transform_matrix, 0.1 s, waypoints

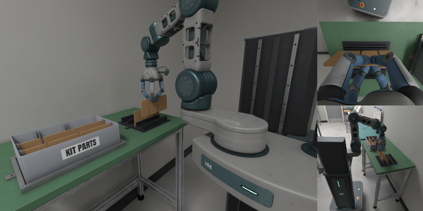R 88 -438 151, 0 0 -100, 86 -51 0, 4, tips 0 -11 155, 11 0 156, 0 12 156, -12 0 156. Base. Camera 491 216 307, -54 -80 -24, -83 56 -3
matrix: 0.512 0.859 0.004 0.088 0.859 -0.512 -0.002 -0.438 0.001 0.004 -1.000 0.151; gripper: 0.004; thumb: 0.000 -0.011 0.155; index: 0.011 0.000 0.156; middle: 0.000 0.012 0.156; ring: -0.012 0.000 0.156
base: 0.000 0.000 0.000

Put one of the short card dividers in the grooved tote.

matrix: 0.519 0.855 -0.004 0.091 0.855 -0.519 0.001 -0.437 -0.002 -0.004 -1.000 0.189; gripper: 0.000; thumb: 0.000 0.010 0.141; index: -0.024 0.000 0.129; middle: 0.000 -0.022 0.129; ring: 0.023 0.000 0.129
